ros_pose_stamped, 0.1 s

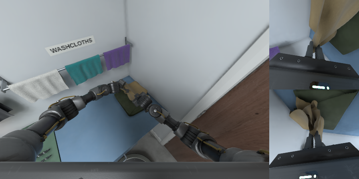R 588 -18 961, 68 21 -70, -58 74 -33, 7. L 726 97 962, 72 -27 -64, -43 55 -72, 9. Base. Head 0 50. Camera 127 0 1621, 64 0 -77, 0 -100 0
right_pose: {position: {x: 0.5882, y: -0.0179, z: 0.9613}, orientation: {x: -0.356, y: 0.852, z: -0.036, w: 0.383}}
right_gripper: {position: 0.0072}
left_pose: {position: {x: 0.7260, y: 0.0968, z: 0.9615}, orientation: {x: -0.371, y: 0.826, z: -0.297, w: 0.304}}
left_gripper: {position: 0.0089}
base: {forward: 0.0000, left: 0.0000, turn_left: 0.000}
head: {pan: 0.001, tilt: 0.881}

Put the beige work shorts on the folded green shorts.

right_pose: {position: {x: 0.5762, y: -0.0040, z: 0.9442}, orientation: {x: -0.353, y: 0.857, z: -0.024, w: 0.375}}
right_gripper: {position: 0.0055}
left_pose: {position: {x: 0.7154, y: 0.1113, z: 0.9448}, orientation: {x: -0.370, y: 0.829, z: -0.289, w: 0.304}}
left_gripper: {position: 0.0010}
base: {forward: 0.0002, left: 0.0000, turn_left: 0.000}
